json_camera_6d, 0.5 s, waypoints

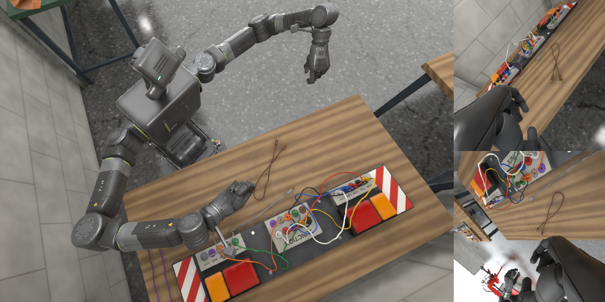R 83 93 621, 66 -76 -1, 29 24 93, 15, tips 17 26 107, 17 68 108, 6 43 74, -10 40 66, -22 39 59. L 338 -311 868, 3 31 95, -7 -95 31, 15, tips 17 -25 106, 17 -68 108, 6 -43 75, -10 -40 66, -21 -39 60. Base. Camera 1781, -4 -31 -95
{"right": {"position": [0.083, 0.093, 0.621], "rotation": [0.698, 0.610, -0.374, 0.288, 0.239, 0.928], "gripper": 0.015, "thumb": [0.017, 0.026, 0.107], "index": [0.017, 0.068, 0.108], "middle": [0.006, 0.043, 0.074], "ring": [-0.010, 0.040, 0.066], "little": [-0.022, 0.039, 0.059]}, "left": {"position": [0.338, -0.311, 0.868], "rotation": [-0.997, 0.072, 0.010, -0.066, -0.948, 0.312], "gripper": 0.015, "thumb": [0.017, -0.025, 0.106], "index": [0.017, -0.068, 0.108], "middle": [0.006, -0.043, 0.075], "ring": [-0.010, -0.040, 0.066], "little": [-0.021, -0.039, 0.060]}, "base": [0.000, 0.000, 0.000]}

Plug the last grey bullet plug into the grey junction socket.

{"right": {"position": [0.219, 0.060, 0.598], "rotation": [0.315, 0.608, 0.729, 0.097, -0.784, 0.613], "gripper": 0.015, "thumb": [0.017, 0.025, 0.107], "index": [0.017, 0.068, 0.108], "middle": [0.006, 0.043, 0.074], "ring": [-0.010, 0.040, 0.066], "little": [-0.021, 0.039, 0.059]}, "left": {"position": [0.338, -0.312, 0.868], "rotation": [-0.997, 0.073, 0.011, -0.066, -0.948, 0.312], "gripper": 0.016, "thumb": [0.017, -0.026, 0.106], "index": [0.017, -0.068, 0.108], "middle": [0.006, -0.044, 0.075], "ring": [-0.010, -0.040, 0.066], "little": [-0.021, -0.038, 0.060]}, "base": [0.000, 0.000, 0.000]}
